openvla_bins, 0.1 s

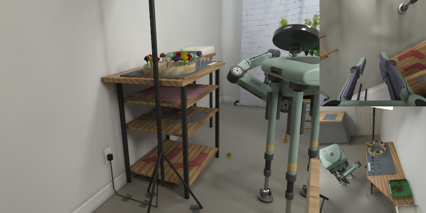R 816 -146 2004, 1 93 36, -87 18 -45, 36. Base. Camera 1130, -6 -96 -28

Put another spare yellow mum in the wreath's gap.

124 137 135 125 115 123 119 128 128 128
